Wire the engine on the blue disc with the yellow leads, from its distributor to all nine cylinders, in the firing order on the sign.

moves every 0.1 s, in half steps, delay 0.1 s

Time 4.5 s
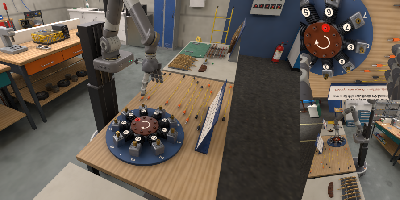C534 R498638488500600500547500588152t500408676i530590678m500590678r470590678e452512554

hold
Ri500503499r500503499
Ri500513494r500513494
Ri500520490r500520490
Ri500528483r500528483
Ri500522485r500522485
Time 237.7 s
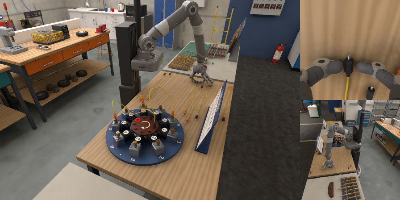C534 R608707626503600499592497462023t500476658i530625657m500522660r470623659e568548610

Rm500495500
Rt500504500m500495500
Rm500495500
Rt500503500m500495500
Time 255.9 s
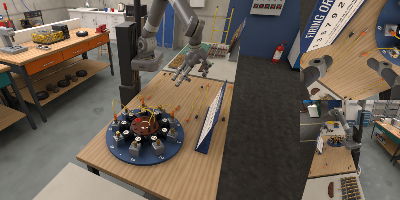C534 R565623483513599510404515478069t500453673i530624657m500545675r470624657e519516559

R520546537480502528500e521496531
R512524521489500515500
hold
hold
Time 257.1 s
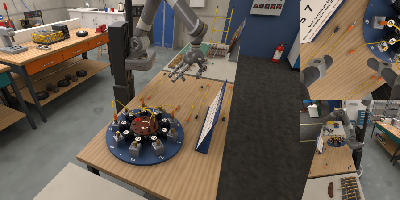C534 R558628498500600500404500471069t500453673i530624657m500545675r470624657e508516569

B493500485
B487500469
R492498498 B482501462
B485500467
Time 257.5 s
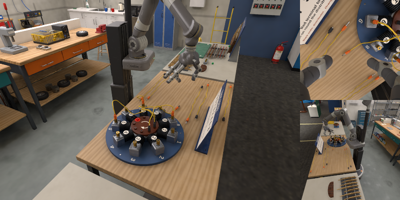C534 R546629491499600500402500478069t500453673i530624657m500545675r470624657e501516567

B493500484
R511502505
hold
hold
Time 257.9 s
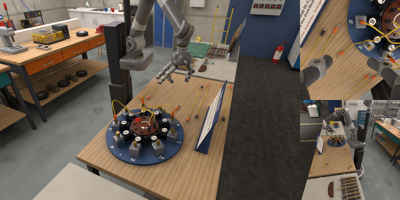C534 R542629489500600500402500481069t500453673i530624657m500545675r470624657e498516566

hold
hold
hold
hold
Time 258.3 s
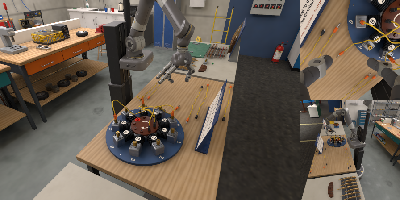C534 R541629489500600500402500481069t500453673i530624657m500545675r470624657e498516566

R499500498
hold
R501498502500498500500t500503496m500496495
R509488506500488500500t500508491m500488485
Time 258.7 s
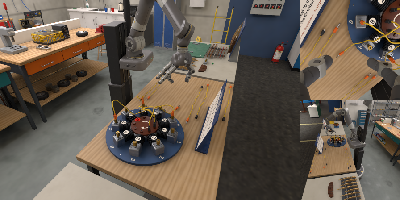C534 R541629489500600500402500481067t500454672i530624657m500544674r470624657e498516566

R517482510500474500500t500512485m500488486
R531500515500456500500t500511488m500490491
R541524519498442501500m500491497
R547544523498436501500t500503497m500494499
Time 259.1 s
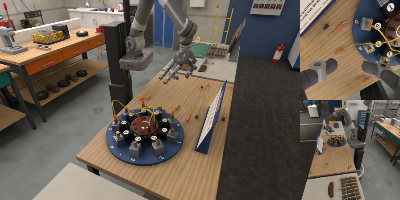C534 R548629492499600500413499451039t500467658i530624657m500529661r470624657e499516566

R547552523500436500500t500502500m500494500
R542556524500436500500t500504502m500496500
R535556524498436501500t500506502
R527558527497436500500t500505500m500497499
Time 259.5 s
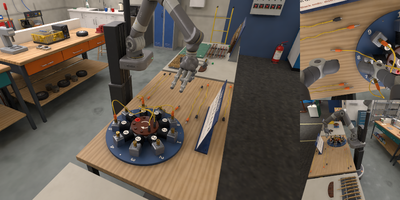C534 R557641498498600499448498415029t500471658i530624657m500523660r470624657e505519563

R520558527499436498500t500510496i500495504m500486493r500495504
R510558527499436498500t500500499i500500499m500499499r500501500
R503556528499436498500t500506498i500497503m500490496r500497503
R493556530500436500500t500499502i500503498m500507504r500503498
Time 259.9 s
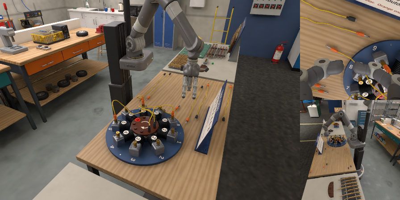C534 R560654504500600498495498400018t500476656i530623658m500517657r470623658e507522560

R484558532500436500500
R475558531499436498500
R468558531499436498500m500503501
R462562533499436498500t500499500
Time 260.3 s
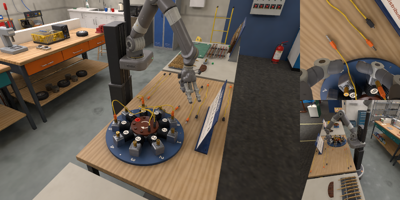C534 R555668511501600497544497410023t500476658i530625657m500522660r470624657e507523556

R460568534500436500500
R464574532500440500500e498522457
R469578528502448499500
R477570519502464499500
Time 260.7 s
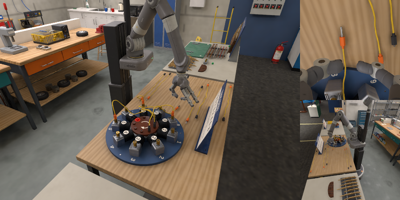C534 R547684518502600498580497440023t500476658i530625657m500522660r470624658e507528547

R487556509499480498500
R495532504
hold
hold
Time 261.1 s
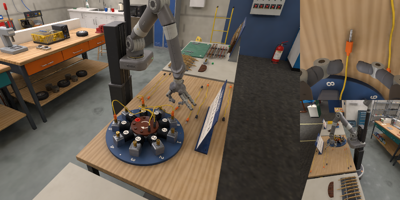C534 R545692519503600498585496447023t500476658i530625657m500522660r470624658e510532543

hold
R504514505501504502500
R507530510501506502500
R511544512500508500500
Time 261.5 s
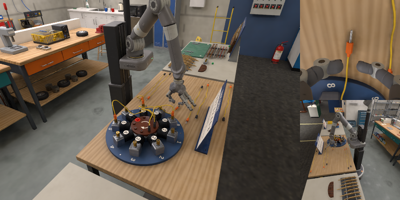C534 R546695520503600499583497445023t500476658i530625657m500522660r470624658e513535542

R512548513500510500500
R508544511500508500500
R505534506500506500500
R502524503
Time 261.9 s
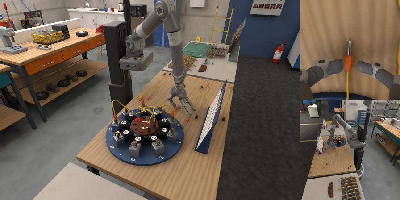C534 R548705522502600499580498440023t500476658i530625657m500522660r470624658e521542540

R500514500
R500506500
hold
hold
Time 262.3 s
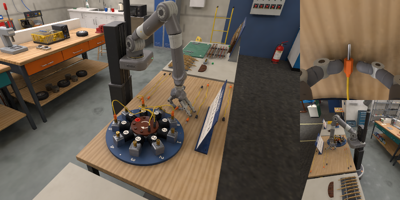C534 R548707522502600499580497440023t500476658i530625657m500522660r470624658e522543540

Rt500504500m500496500
Rt500505500m500495500
Rt500505500m500495500
Rt500504500m500495500
Rt500503500m500495500
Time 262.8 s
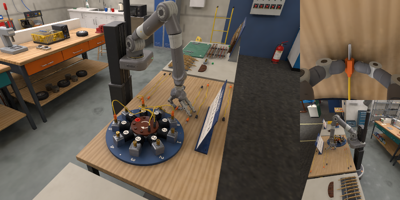C534 R548707522502600499580497440013t500480658i530625657m500517660r470624658e522543540

Rt500498500m500499500
Rt500500499i500499501m500497498r500499500
Rt500501498i500496503m500496497r500497503
Rt500503498i500495504m500494497r500496504
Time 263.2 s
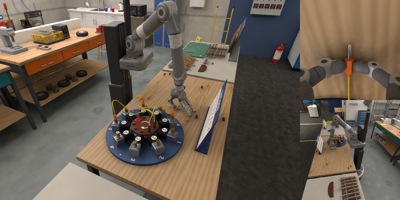C534 R548707522502600499580497440012t500480657i530623659m500515660r470621660e522543540

Rt500503499i500495504r500497502
Ri500493506r500497502
Ri500493506r500498501
R498502501t500503499i500495503
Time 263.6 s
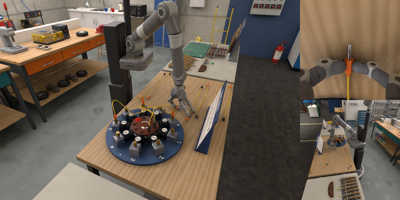C534 R548706522503600498580497440010t500481657i530616665m500513659r470616664e522543540

Ri500501499r500501499
hold
R498498501
R499486498
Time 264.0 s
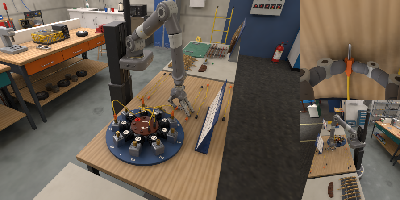C534 R548706522503600498580496440009t500481657i530613667m500513659r470615665e522543540

R492454486t500503499m500496499
R483422473i500503498m500495498r500502498
R477404465500500500500t500504499i500502499r500502499
R476400463i500500499m500493497r500501499
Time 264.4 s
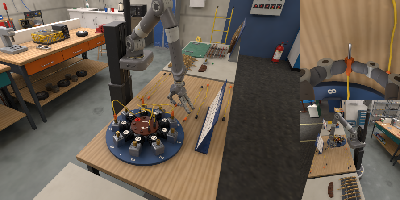C534 R545691517503600498580496440008t500482657i530614666m500513659r470611668e510532543

R479404458501502502500t500505498i500498501r500501499
R479408451501504502500t500506498i500498501m500491496r500499501
R477412442501508502500t500506497i500500499m500490495r500494504
R478416437501510502500t500506497i500501499
